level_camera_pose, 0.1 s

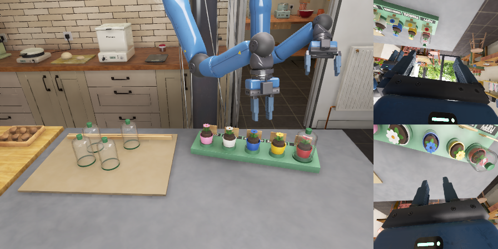R 232 396 729, 4 97 -25, 99 -1 13, 36. L 513 326 947, -18 67 -72, 97 0 -24, 94. Base. Camera 1487, -2 50 87, 100 4 0
R558599432504597475599499513036 L628582487482567428597500476094 B500500500

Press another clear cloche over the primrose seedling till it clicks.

R545600432503597474599500510037
